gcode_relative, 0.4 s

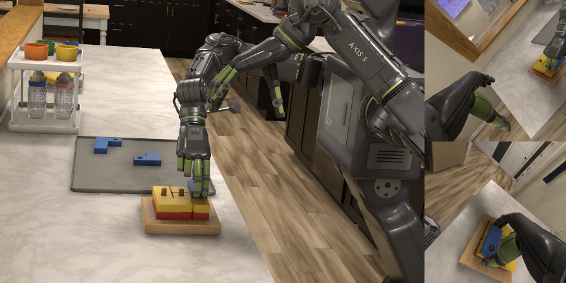R 431 43 1002, -1 -1 -100, 2 100 -1, 83, tips 15 -2 125, 24 96 125, 6 96 126, -10 42 57, -22 42 52. L 403 348 1265, 0 -1 -100, -96 29 0, 96, tips 15 12 123, 21 -106 124, 4 -106 125, -13 -107 122, -28 -104 102. Base. Camera 687 1575 1555, -17 -95 -28, -98 15 9

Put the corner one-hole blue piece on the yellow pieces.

T1 G91 G1 X10.4 Y-46.0 Z28.7 A-0.1 B0.1 C-10.7 S88.4
T1 M100 (ring) 0.1 0.8 4.2
T1 M100 (little) -0.2 -2.5 2.6
T2 G91 G1 X0.2 Y0.4 Z-0.2
